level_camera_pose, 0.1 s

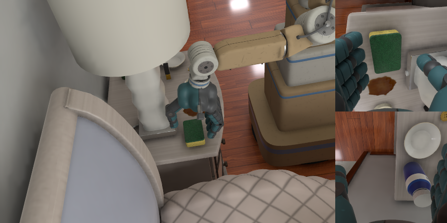R -174 769 1275, 0 100 0, 6 0 -100, 156, tips 0 -96 181, 43 93 184, 14 93 184, -14 93 184, -43 93 184. L -76 865 766, -23 97 2, -97 -23 -4, 90, tips 0 60 180, 43 -57 184, 14 -57 184, -14 -57 184, -43 -57 184. Camera 947, -13 72 69, 98 18 0
R457692569500600500506500400156t500500500i500500500m500500500r500500500l500500500 L481716442477597502403477496090t500500500i500500500m500500500r500500500l500500500

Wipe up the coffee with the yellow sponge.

L480717441477597502403477492091
